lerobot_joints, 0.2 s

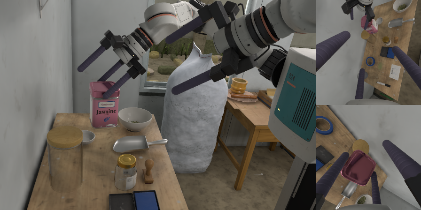R joints 116 30 78 95 53 75 -50, 759 -38 339, 70 12 -71, 70 13 71, 95. L joints 153 64 56 117 105 59 -41, 581 163 455, 54 -55 -63, -84 -39 -38, 116. Torso joints 703. Camera 754 679 617, -22 -88 -42, -98 19 12
{"right_j1.pos": 116.0, "right_j2.pos": 30.2, "right_j3.pos": 78.0, "right_j4.pos": 94.6, "right_j5.pos": 52.8, "right_j6.pos": 75.4, "right_j7.pos": -50.5, "right_grip.pos": 82, "left_j1.pos": 153.4, "left_j2.pos": 63.8, "left_j3.pos": 55.9, "left_j4.pos": 117.1, "left_j5.pos": 104.5, "left_j6.pos": 58.6, "left_j7.pos": -41.5, "left_grip.pos": 100, "t1.pos": 703.3}

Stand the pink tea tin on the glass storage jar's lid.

{"right_j1.pos": 115.2, "right_j2.pos": 28.8, "right_j3.pos": 78.0, "right_j4.pos": 91.6, "right_j5.pos": 53.5, "right_j6.pos": 74.5, "right_j7.pos": -51.7, "right_grip.pos": 48, "left_j1.pos": 153.3, "left_j2.pos": 63.8, "left_j3.pos": 55.9, "left_j4.pos": 117.0, "left_j5.pos": 104.5, "left_j6.pos": 58.5, "left_j7.pos": -41.5, "left_grip.pos": 100, "t1.pos": 703.4}
